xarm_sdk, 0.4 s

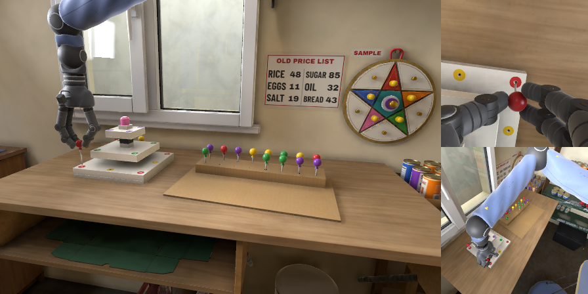R 673 106 967, -2 2 -100, -5 100 2, 13, tips 0 -18 176, 15 18 178, -15 17 178. Base. Camera -104 -498 1196, 95 17 -26, 19 -98 2
arm.set_servo_cartesian([672.8, 105.9, 966.7, 179.0, -0.8, -177.2])
arm.set_gripper_position(72)
arm.move_thumb(0.0, -18.0, 175.8)
arm.move_index(15.2, 17.6, 177.7)
arm.move_middle(-15.2, 17.3, 177.8)
base.move(0.0, 0.0, 0.0)

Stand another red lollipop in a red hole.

arm.set_servo_cartesian([670.9, 105.9, 958.2, 178.4, -0.7, -177.2])
arm.set_gripper_position(2)
arm.move_thumb(0.0, -9.4, 172.4)
arm.move_index(15.2, 10.3, 174.9)
arm.move_middle(-15.2, 9.0, 175.0)
base.move(0.0, -0.1, 0.0)
